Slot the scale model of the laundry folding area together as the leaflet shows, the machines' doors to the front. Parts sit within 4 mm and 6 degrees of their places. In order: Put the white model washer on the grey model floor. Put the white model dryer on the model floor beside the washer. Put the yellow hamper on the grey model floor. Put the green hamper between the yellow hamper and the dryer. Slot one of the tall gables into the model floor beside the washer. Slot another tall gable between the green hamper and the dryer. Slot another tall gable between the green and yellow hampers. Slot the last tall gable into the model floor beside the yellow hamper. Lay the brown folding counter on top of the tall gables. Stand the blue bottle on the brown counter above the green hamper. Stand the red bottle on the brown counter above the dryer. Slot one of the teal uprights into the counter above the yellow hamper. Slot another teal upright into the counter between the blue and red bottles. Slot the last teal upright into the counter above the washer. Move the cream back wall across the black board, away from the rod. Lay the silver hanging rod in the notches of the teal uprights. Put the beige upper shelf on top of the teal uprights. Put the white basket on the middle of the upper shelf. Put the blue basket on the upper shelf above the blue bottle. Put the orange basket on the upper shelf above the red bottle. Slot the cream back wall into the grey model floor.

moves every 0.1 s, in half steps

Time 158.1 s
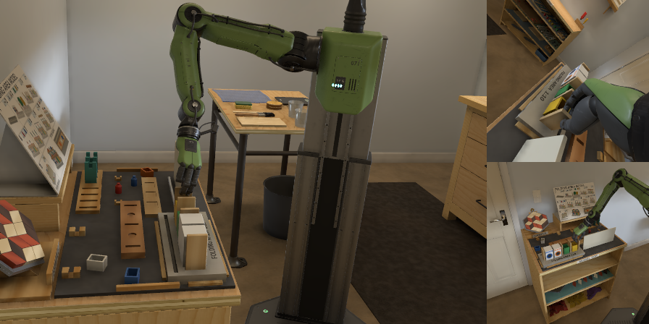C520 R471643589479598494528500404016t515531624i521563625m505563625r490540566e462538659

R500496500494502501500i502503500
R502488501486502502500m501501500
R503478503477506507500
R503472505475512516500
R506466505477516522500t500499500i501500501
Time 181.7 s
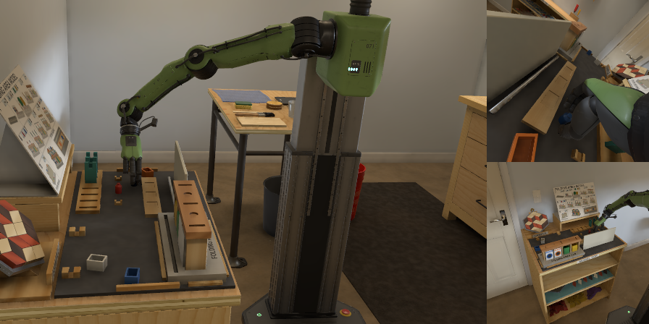C520 R424664651500600500523500403035t515522624i523572626m506572625r490540566e471571682

hold
R503498500
hold
hold
Rt501510500i498492500m498492500
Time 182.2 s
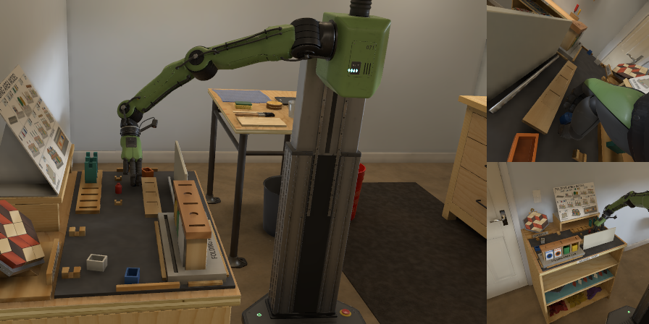C520 R424664651500600500523500403035t515522624i523572626m506572625r490540566e471572682

Ri498491500m498490500
Ri498492500
hold
hold
hold
hold
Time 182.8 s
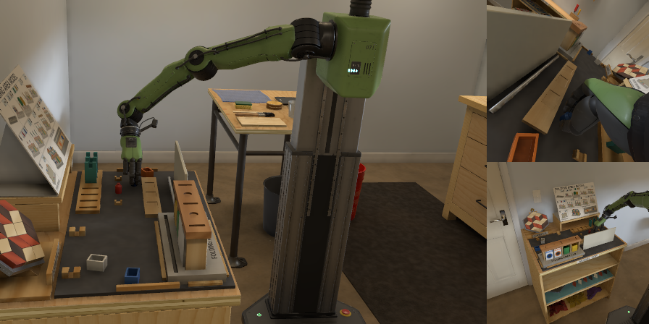C520 R424664651500600500523500403016t516531624i521562626m504562625r490540566e471572682

hold
Rm499499500
Rt499501500
Rt499502500
Rm500499499
Rm501499499
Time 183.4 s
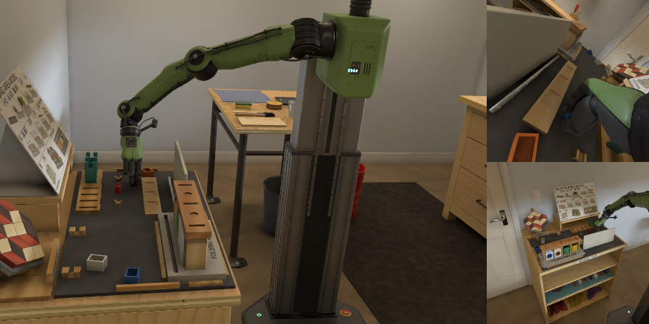C520 R424664651500600500523500403015t515532625i521562626m503562625r490540566e471572682

hold
Rt499501499m502499499
hold
Rt499500499m501498500
Rm499498501
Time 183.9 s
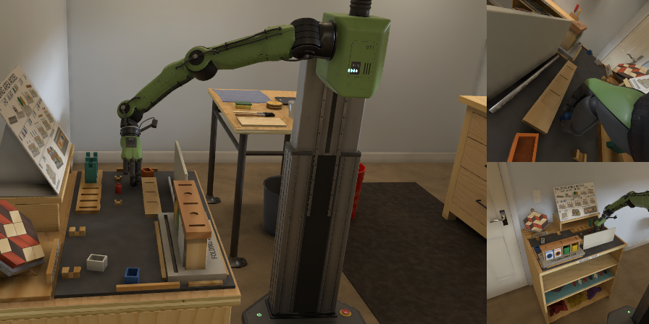C520 R424664651500600500523500403016t515531624i521562626m505562625r490540566e471572682

R500492500e500490500
R500478500e500478500
R500470500e500468500
R503474500e502474501
hold
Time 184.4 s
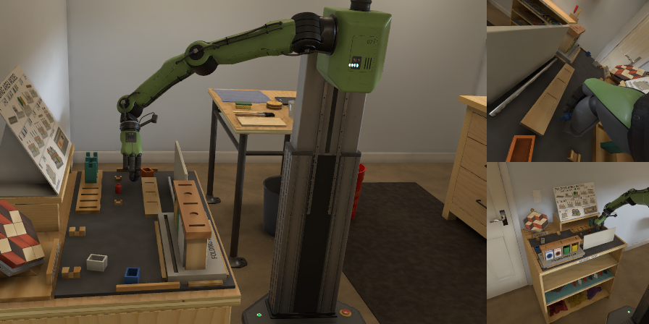C520 R424660651500600500523500403016t515531624i521562626m504562626r490540566e471567682

hold
hold
hold
hold
R510486472500494497500
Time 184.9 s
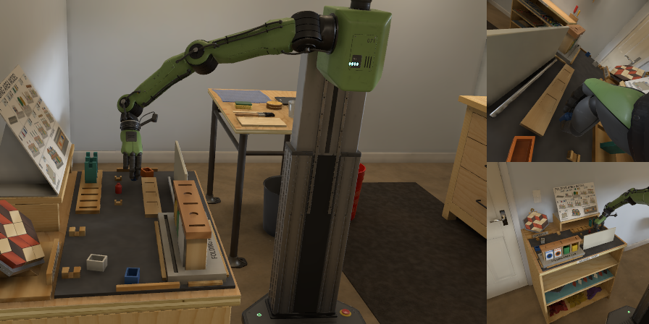C520 R424659651500600500523500403016t515531624i521562626m504562626r490540566e471567682

R519474444498486493500
R528464417495480491500
R535458408496476489500
R539454403496476489500
R542454406496476489500
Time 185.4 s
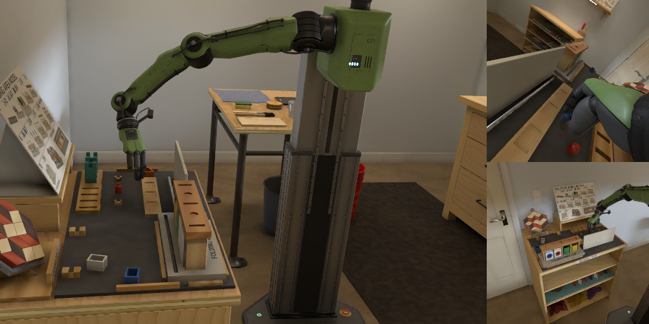C520 R432650631508600498539495408016t515531624i521562626m504562626r490540566e468560672

R545454405495476491500
R547454407496476492500
R551454408496478492500
R553452409495478493500
R556452411495478493500
